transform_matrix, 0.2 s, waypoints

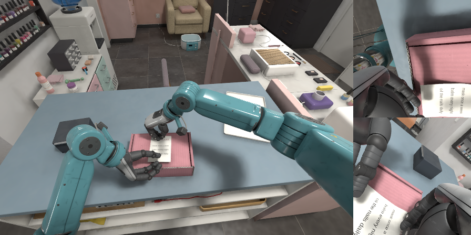R 470 23 949, -2 -6 -100, 31 95 -6, 0, tips 13 41 123, 22 48 124, 4 49 124. L 365 32 972, 37 -84 -40, 52 -17 84, 15, tips 15 -32 124, 21 -62 125, 4 -62 125. Base. Camera 121 -8 1440, 67 -7 -74, -10 -100 0
right matrix: -0.950 0.311 -0.017 0.470 0.311 0.948 -0.059 0.023 -0.003 -0.061 -0.998 0.949; gripper: 0.000; thumb: 0.013 0.041 0.123; index: 0.022 0.048 0.124; middle: 0.004 0.049 0.124
left matrix: 0.770 0.521 0.368 0.365 0.516 -0.169 -0.840 0.032 -0.375 0.836 -0.399 0.972; gripper: 0.015; thumb: 0.015 -0.032 0.124; index: 0.021 -0.062 0.125; middle: 0.004 -0.062 0.125
base: 0.000 0.000 0.000

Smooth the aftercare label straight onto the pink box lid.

right matrix: -0.950 0.312 -0.020 0.470 0.313 0.948 -0.066 0.021 -0.001 -0.069 -0.998 0.944; thumb: 0.013 0.042 0.123; index: 0.022 0.050 0.126; middle: 0.003 0.051 0.125
left matrix: 0.816 0.396 0.421 0.370 0.513 -0.162 -0.843 0.065 -0.266 0.904 -0.336 0.981; gripper: 0.014; index: 0.021 -0.061 0.125; middle: 0.004 -0.061 0.125
